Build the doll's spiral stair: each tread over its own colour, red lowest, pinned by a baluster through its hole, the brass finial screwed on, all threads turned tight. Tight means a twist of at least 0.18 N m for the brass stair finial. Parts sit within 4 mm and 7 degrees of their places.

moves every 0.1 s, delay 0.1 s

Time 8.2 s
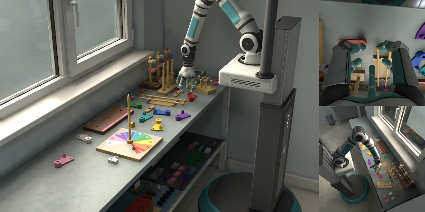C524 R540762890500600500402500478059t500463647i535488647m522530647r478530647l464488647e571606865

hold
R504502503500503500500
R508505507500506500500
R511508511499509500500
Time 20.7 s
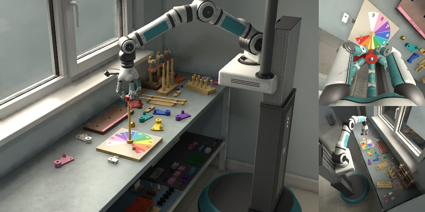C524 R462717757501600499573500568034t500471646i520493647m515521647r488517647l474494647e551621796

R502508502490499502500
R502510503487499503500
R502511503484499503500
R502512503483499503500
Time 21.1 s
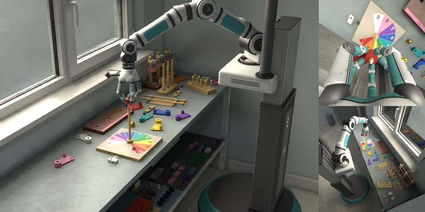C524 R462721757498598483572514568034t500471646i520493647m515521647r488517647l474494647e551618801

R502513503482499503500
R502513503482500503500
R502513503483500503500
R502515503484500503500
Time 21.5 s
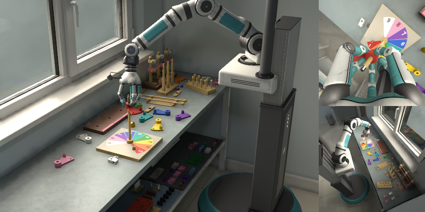C524 R462727758494590458571534562034t500471646i520493647m515521647r488517647l474494647e550617808

R502523502489500502500
R501532501
R501537500
R502538500
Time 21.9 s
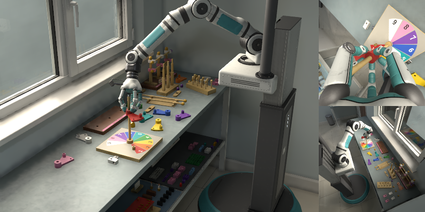C524 R462739758492584447570543557034t500471646i519493647m515521647r488517647l474494647e545624809

R502538500
R501538499
R501537500
R501535500
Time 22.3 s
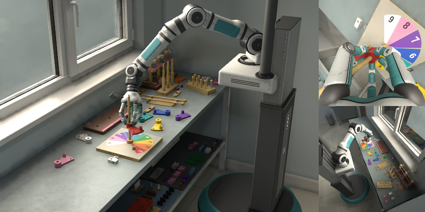C524 R462756758492584447570543558034t500471646i519493647m515521647r488517647l474494647e539635808

R502530500
R502523500
R501514500
R501508500
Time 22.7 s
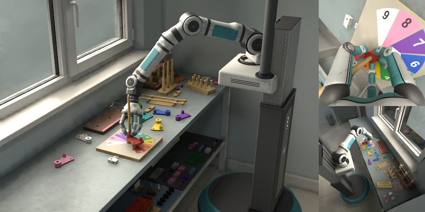C524 R462768758492584447570543557034t500471646i519493647m515521647r488516647l474494647e537643807

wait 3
Rt500498500i497501499m501501500r502498499l499499500
Rt500501500i500500501m499500500r501500500l501500500
Rt500499500i501500500m500501500r500501500l499500500
Rm501501500r500501500
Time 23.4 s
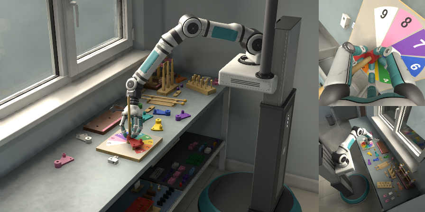C524 R462770758492584447570543557035t500471646i520493648m515522647r488517647l474493647e536643807

Rt500498500i501500499r499501500l498500500
Rt500498500m502501500r499501500l498499500
Rt500495500i505498500m503504500r496505500l495498500
R501498500t500492501i511497500m505507500r492512500l493496500
R501491500t500492501i514496500m505507500r490514500l493496500
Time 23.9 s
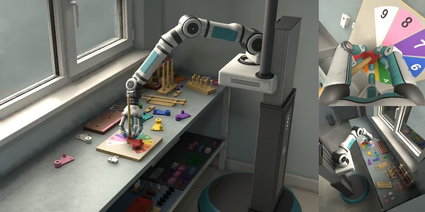C524 R462770758492584447570543557046t500465646i525491647m519526647r484522647l469491647e536643807

R502483502t500495500r494509500
R503477510t500499500
R504475518t500501500
R505476524t500502500
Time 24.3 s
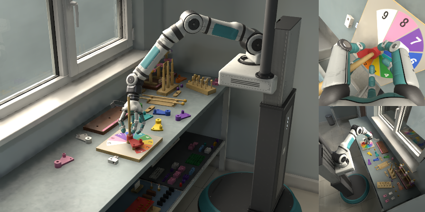C524 R462761762492584447570543557060t500461647i535488647m522530647r478530647l464489647e538636810

R507480528
R512483533500502499500
R519486539499504498500
R524488544499505497500
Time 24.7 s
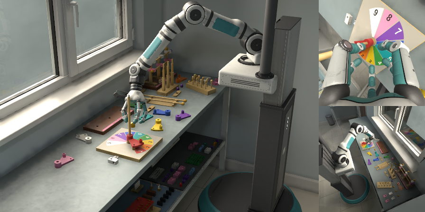C524 R467754776491584446572543555059t500462647i536488647m522530647r478530647l464489647e542626817

R526489546500505496500
R527489547500506495500
R528490547499507495500
R528491547499507495500
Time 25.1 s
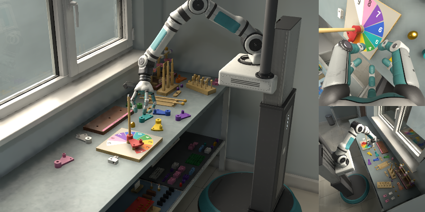C524 R479750797491584446579538547059t500462647i536488647m522530647r478530647l464489647e547617828

R527491547500507495500
R527491547500507495500
R528492547500506495500
R527492547501503497500
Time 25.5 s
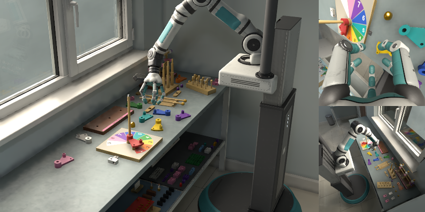C524 R490746817491584446587533538059t500462647i536488647m522530647r478530647l464489647e554611839

R527492547502499500500
R527493547504496502500
R527493547505493503500
R526493547505491504500
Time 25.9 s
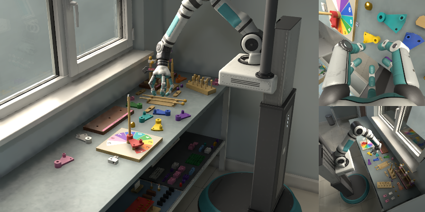C524 R502743838492586450584533543059t500462647i536488647m522530647r478530647l464489647e561606848

R526494548505491504500
R525494548506490504500
R526494548507488504500
R525494548507487505500
